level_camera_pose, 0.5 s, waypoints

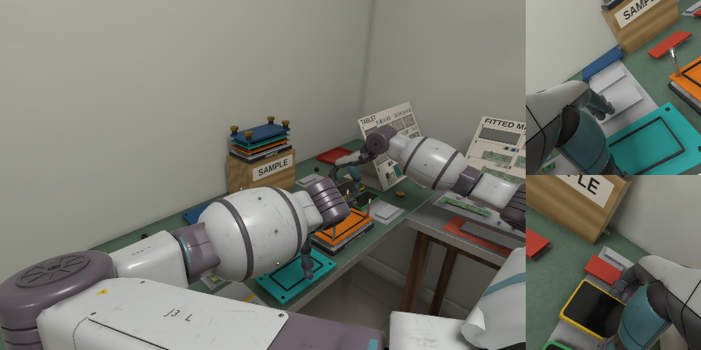R 303 588 1078, 0 100 -1, -62 1 79, 72, tips 21 12 154, 34 105 155, 9 105 154. L 50 549 635, 0 100 1, 66 1 -75, 118, tips 22 11 153, 34 -126 155, 9 -127 155. Base. Camera 1466, -1 44 90, 100 3 0
R576647519500600499438501579072t500500500i500500500m500500500 L513637409500600501566501425118t500500500i500500500m500500500 B500500500

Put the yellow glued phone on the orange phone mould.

R576644519501600499438501579056t501518498i499489499m499489499 Lt500500501
